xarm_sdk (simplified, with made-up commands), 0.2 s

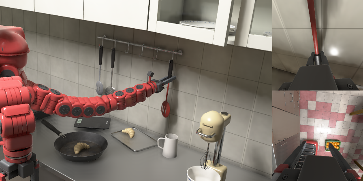R 655 -169 289, 0 0 -100, 0 -100 0, 80. L 507 900 400, 26 93 25, -96 28 -5, 20. Camera 1282 -584 862, -53 78 -32, 81 58 7
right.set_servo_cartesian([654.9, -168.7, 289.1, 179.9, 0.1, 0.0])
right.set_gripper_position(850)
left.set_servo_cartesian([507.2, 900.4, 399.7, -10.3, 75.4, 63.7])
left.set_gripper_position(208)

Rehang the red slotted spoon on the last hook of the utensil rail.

right.set_servo_cartesian([654.7, -168.0, 289.3, 179.9, 0.0, 0.0])
left.set_servo_cartesian([508.8, 904.6, 397.5, -8.6, 75.8, 64.6])
left.set_gripper_position(473)
